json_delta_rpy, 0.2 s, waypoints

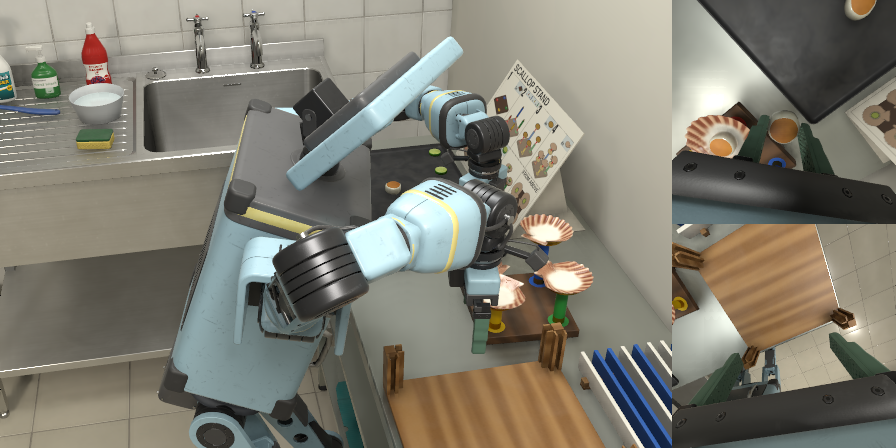R 333 -274 1190, 0 0 -100, 0 -100 0, 110. L 415 271 1022, 0 0 -100, 68 73 0, 38. Base. Camera 154 -1362 2092, -3 83 -55, 100 2 -1

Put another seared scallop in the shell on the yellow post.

{"right": {"position": {"x": -0.1, "y": -0.1, "z": -0.1}, "rotation": {"roll": 0.1, "pitch": -0.1, "yaw": -0.1}}, "left": {"position": {"x": 2.8, "y": -54.5, "z": 8.0}, "rotation": {"roll": -0.5, "pitch": 0.2, "yaw": 0.8}, "grip": 0.33}, "base": {"forward": 0.2, "left": 0.1, "turn_left": 0.0}}
